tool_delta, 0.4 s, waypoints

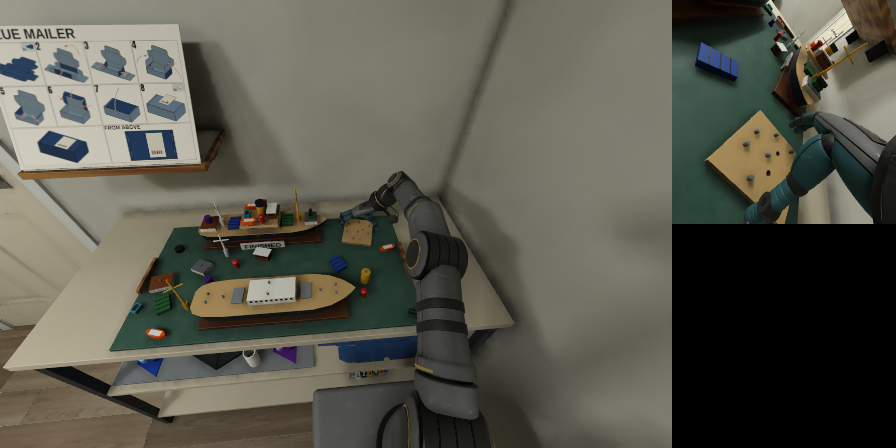R 77 607 624, 0 100 10, -99 -2 16, 81, tips 13 -22 97, 18 100 98, 3 101 99. Base. Head -5 44. Camera 645, 0 69 72, 100 0 0

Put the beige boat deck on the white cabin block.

R501500506t500499499i500499499m500500500 B500500500 E500500
